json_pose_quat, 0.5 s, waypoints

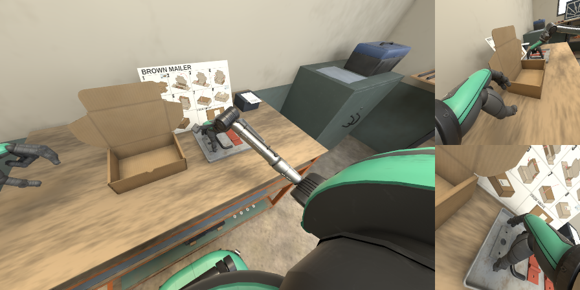R 553 -247 30, 0 -1 -100, 100 -3 0, 96, tips 15 -12 123, 24 106 124, 6 106 125, -10 40 66, -22 39 59. L 529 256 142, -15 -53 -83, -62 71 -34, 48, tips 15 -15 124, 24 -78 125, 6 -78 125, -9 -40 66, -21 -39 59. Base. Head -28 40. Camera 134 -39 504, 59 -36 -73, -46 -89 6
{"right": {"position": [0.553, -0.247, 0.030], "rotation": [0.002, 0.719, 0.695, -0.002], "gripper": 0.096, "thumb": [0.015, -0.012, 0.123], "index": [0.024, 0.106, 0.124], "middle": [0.006, 0.106, 0.125], "ring": [-0.010, 0.040, 0.066], "little": [-0.022, 0.039, 0.059]}, "left": {"position": [0.529, 0.256, 0.142], "rotation": [0.160, 0.298, -0.910, 0.239], "gripper": 0.048, "thumb": [0.015, -0.015, 0.124], "index": [0.024, -0.078, 0.125], "middle": [0.006, -0.078, 0.125], "ring": [-0.009, -0.040, 0.066], "little": [-0.021, -0.039, 0.059]}, "base": [0.000, 0.000, 0.000], "head": [-0.481, 0.697]}

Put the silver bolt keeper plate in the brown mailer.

{"right": {"position": [0.553, -0.247, 0.014], "thumb": [0.015, -0.012, 0.124], "index": [0.023, 0.106, 0.125], "little": [-0.021, 0.039, 0.059]}, "left": {"index": [0.024, -0.079, 0.126], "middle": [0.006, -0.079, 0.125], "ring": [-0.010, -0.040, 0.065]}, "head": [-0.479, 0.697]}
